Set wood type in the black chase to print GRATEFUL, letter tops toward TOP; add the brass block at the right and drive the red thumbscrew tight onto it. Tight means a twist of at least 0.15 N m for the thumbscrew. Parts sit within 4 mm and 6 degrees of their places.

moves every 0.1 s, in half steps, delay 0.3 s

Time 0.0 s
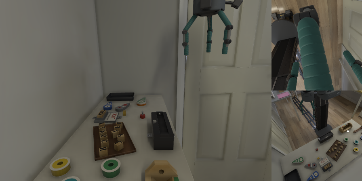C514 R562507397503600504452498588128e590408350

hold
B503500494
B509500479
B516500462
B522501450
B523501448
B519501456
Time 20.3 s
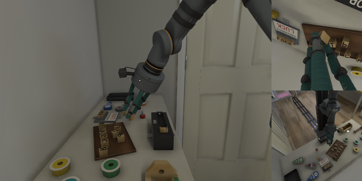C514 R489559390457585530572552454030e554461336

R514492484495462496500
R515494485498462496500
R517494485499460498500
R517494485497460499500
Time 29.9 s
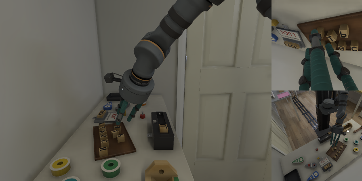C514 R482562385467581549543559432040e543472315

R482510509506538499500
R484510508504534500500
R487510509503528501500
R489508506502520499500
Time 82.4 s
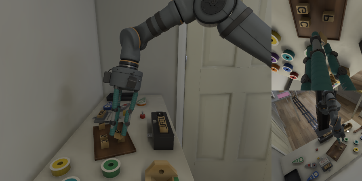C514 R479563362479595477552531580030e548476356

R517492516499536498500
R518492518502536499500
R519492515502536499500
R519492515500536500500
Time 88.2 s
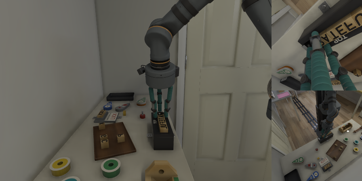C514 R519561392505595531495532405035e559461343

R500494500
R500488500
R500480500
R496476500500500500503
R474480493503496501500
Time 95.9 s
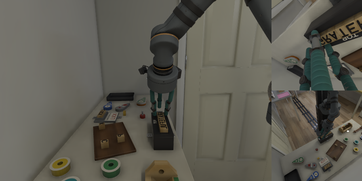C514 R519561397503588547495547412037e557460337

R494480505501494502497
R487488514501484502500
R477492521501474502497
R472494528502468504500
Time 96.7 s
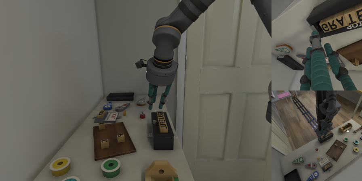C514 R514556402491587548513549414034e561459338

R468504530500464504500
R470506529502464504500
R470506529502464504500
R470508529502462504500
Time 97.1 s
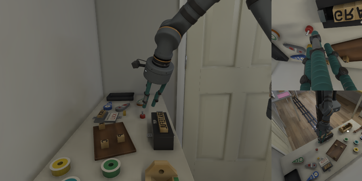C514 R507556408477587543535549420034e563460345

R470510529503462505500
R469510527503464505500
R471510526503464505500
R471512526504464507500
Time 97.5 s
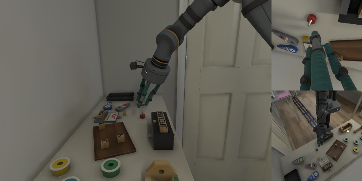C514 R500558414465586536555551434034e566463355

R471512526504464507500
R471512526505464509500
R468514526505464509500
R471516526505464509500
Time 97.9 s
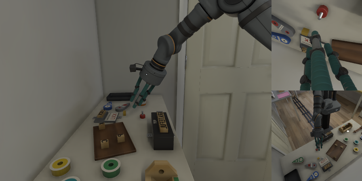C514 R495560420454584529567554449034e568469366

R471516526503464510500
R469518527503464510500
R471518526504466507500
R474516525504468507500
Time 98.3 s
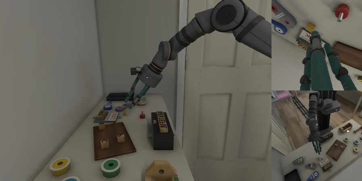C514 R487563427443580517576559474034e570480376

R479512520503474505500
R485510515502482504500
R490506507501490502500
hold
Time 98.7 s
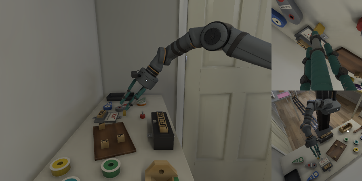C514 R482567432437577503577563494034e567493386

R500500500
hold
hold
R495502503501498502500
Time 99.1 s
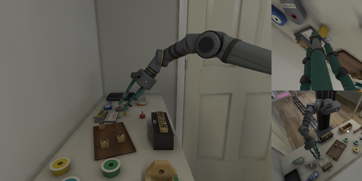C514 R480568433436577499577564500034e565499390

R491506505501496502500
R493512504
R495516503
R498518501
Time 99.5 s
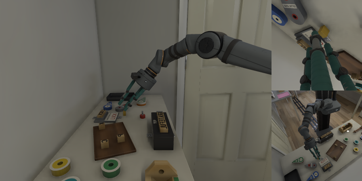C514 R480568434435576499576565500034e565500390

R500520500502500499486
R500516500
hold
R500502500
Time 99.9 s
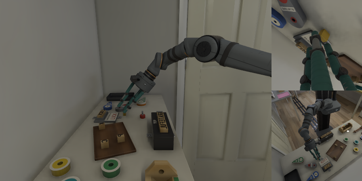C514 R478571434435576499576565501034e563503391

hold
hold
R500492500500500500504
R502482499500502500500
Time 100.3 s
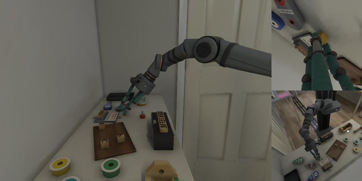C514 R478573434436576499576564502026e563503391

R508476494500510500500
R517478485500520500500
R525478478499528498500e531440459
R530476475498532496500
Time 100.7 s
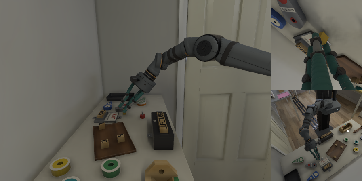C514 R479571434436576500576564501026e564502391

R532476474499534494500
R529478474498534492500
R529480474496534493500
R530480475496536493500
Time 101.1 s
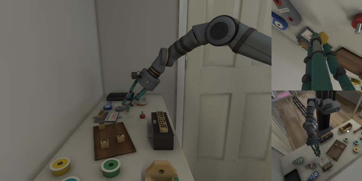C514 R484566430438577514575564484026e569490383

R530480475496536493500
R527482475496534493500
R528486476498534492500
R529486478499536494500
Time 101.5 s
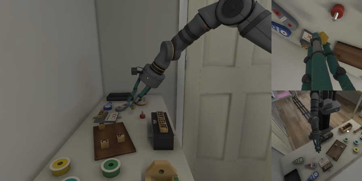C514 R491561424446580528570560463026e571476372

R530488475500538496500
R530488475501536497500
R530488475502536499500
R532490474502538499500e468486424
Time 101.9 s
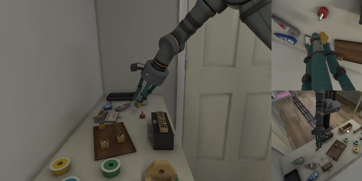C514 R497558419456582537562558446026e567465360

R534490474504538498500e467492423
R533490476506538499500e468496422
R532492474507538501500e470502425
R535492475507538501500e472506429
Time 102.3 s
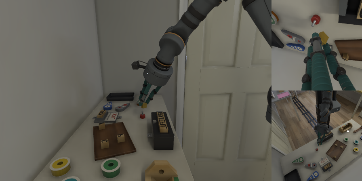C514 R503556414467581548545558432026e561461345

R535492475508536498500e476508436
R535494475508536498500e479512446
R534494478506538499500e480514452
R532496479505536497500e481518458
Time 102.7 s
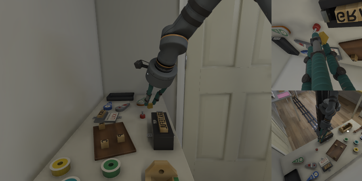C514 R511554407481579559522562424026e556461329

R528498481504532498500e484520465
R523498484502524499500e490518476
R513504491502514499500e493514486
R506508499e494512497
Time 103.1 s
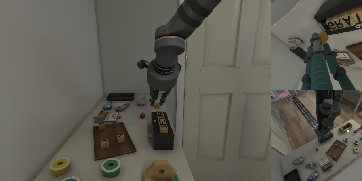C514 R517553402497576564502564424026e552463319

R501506502e497506499
Re500500500
hold
hold
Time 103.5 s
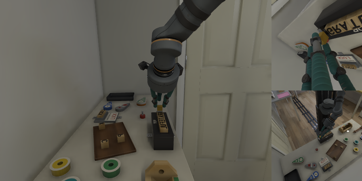C514 R520554400503576565495565424026e550466315

R500500500497500499500
R502502499
R502510499e499508498
R500516500e496516497
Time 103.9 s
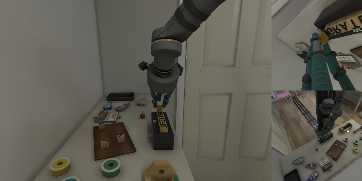C514 R519554400503576565495565424026e550466315

R500514500e497512499
R500512500e499508498
R500512500e499508498
R500510500e499510498
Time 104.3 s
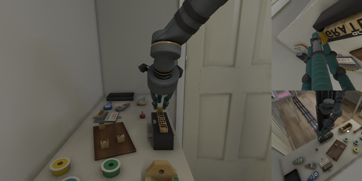C514 R520556400504577564496564424026e550468316

R499510498e500512496
R501512497
R501508497
hold
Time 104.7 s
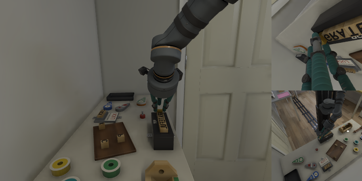C514 R520559400504577564496564424026e549470316

hold
hold
R499500498500500500510
R499500498500500500507
hold
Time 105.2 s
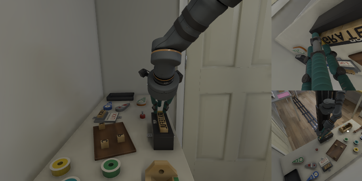C514 R520560400504576564496564424026e549471315

hold
R501498502
R501492502e504500495
R500486500e508502489
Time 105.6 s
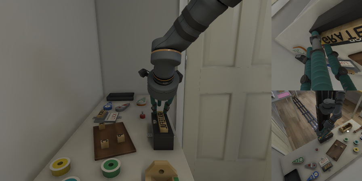C514 R520560400504576564496564424033e549471315

R499478498e508496489
R491480509500498500493e502500499
R475490531503496501500e489516514
R461502547506496499500e475532526
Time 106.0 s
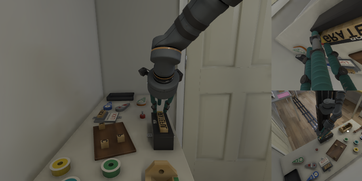C514 R520559400504577564496564424033e550472314

R452514554507494501500e470546534
R449524558507494501500e469550536
R452532559509494500500e466562538
R457538552509494500500e471564531
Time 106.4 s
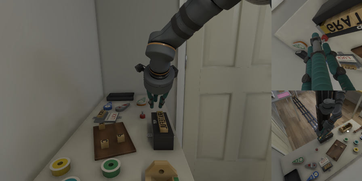C514 R515556405502575566497566425026e547475317

R464536539507494501500e480558522
R477528525e490544512
R490520512e497530504
R499512503501498502500
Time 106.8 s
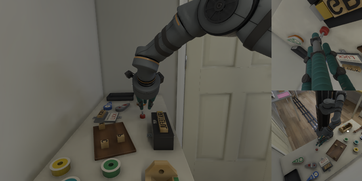C514 R504563417500572569501569428026e540487325

R500504500
hold
R500502500
hold
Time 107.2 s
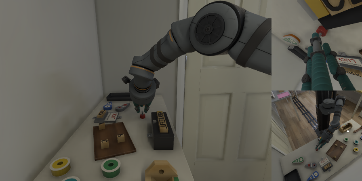C514 R501568421499571570501570429026e538494327

R502502504
R505508509503500501500
R504512512e502520504
R502514512e501522506
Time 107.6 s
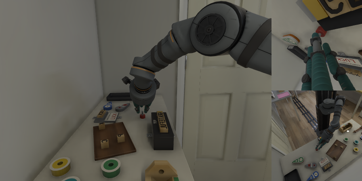C514 R501568421498571571501571429026e539494327

R499512512500500500492e497520508
R501508511
R501506506500500500483
R500504504
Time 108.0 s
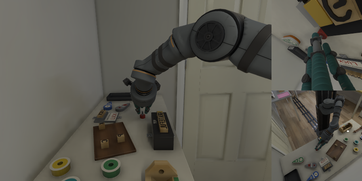C514 R502571423498570571501571430026e539498328

hold
hold
R500502500
hold
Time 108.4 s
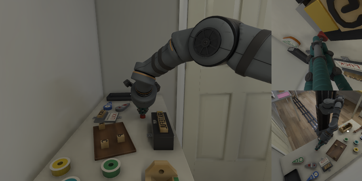C514 R502572425498570571501571430010e539500329

hold
R500496504
R502488508
R504486516
R503490519501496497500
R500496513502480481500
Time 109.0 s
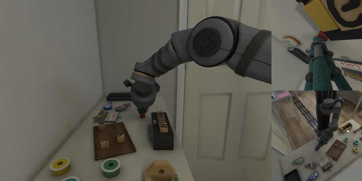C514 R502572425498570571501571430009e538500330

R500498504500462462500
R500500500500444444500
R500500500501430432500
R500500500502426427500
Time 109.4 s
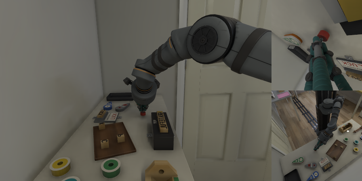C514 R503570428498570571510571431009e538498332

R500500500502426427500
R500500500502426425500
R503500501502426425500
R500500500501426428500
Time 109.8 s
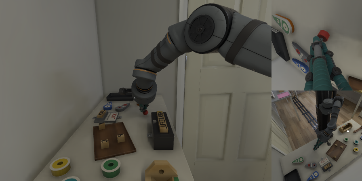C514 R503570428498570571571551452009e538493334

R499500498501428428500
R500500500502438438500
R500502500500452453500
R502520499500474473500
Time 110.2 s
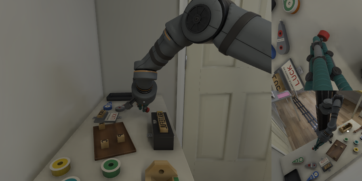C514 R503570428498570571600507496009e537488337

R500534500
R498530501
R498516501
R500506500
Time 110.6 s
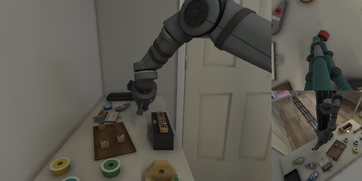C514 R503571428498570571586465537009e536486339

hold
hold
R500500500500500500513
hold
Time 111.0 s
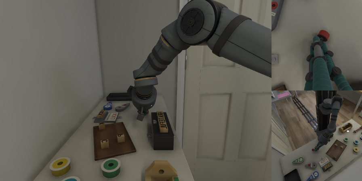C514 R502576428498570571586465537009e535489340

hold
hold
hold
hold
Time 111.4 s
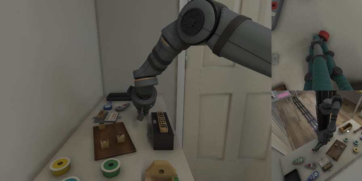C514 R502576428498570571586465537013e535489340

hold
R500490500
R500478500
R500466500
R502462499498500501521
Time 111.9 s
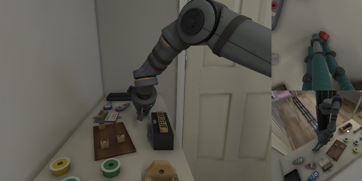C514 R502576428498570571586465537022e535489340

R504472503493506504500
R504488507488514506500
R506498511482520509500
R507498510477522512500
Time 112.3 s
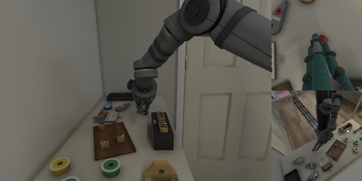C514 R503568428497571570586466537024e536484339

R509498509478524514500
R507498510478524514500
R506500511478522514500
R507502510478522514500
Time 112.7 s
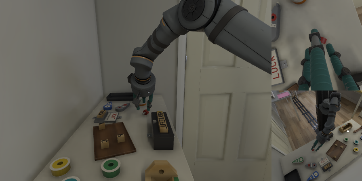C514 R504567430502579561593476529043e537481346

R510502511478522514500
R507502510478522514500
R508502512476524515500
R510504511477522512500
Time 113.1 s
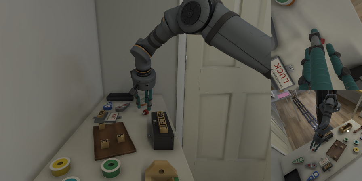C514 R506567432503589545599491513043e539482355

R509504509479520511500
R506504508483518511500
R505502506488514508500
R505502504492508506500
